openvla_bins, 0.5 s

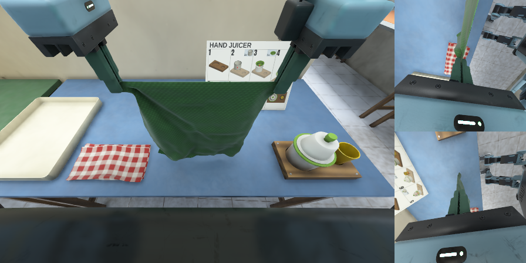R 156 -86 246, 1 59 80, -1 80 -59, 2. L -152 -88 244, 1 59 81, 0 81 -59, 2. Base. Head 0 54. Camera 494, 0 -59 -81

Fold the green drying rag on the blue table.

123 184 101 98 127 128 0 125 185 100 98 127 129 1 128 128 128 128 128
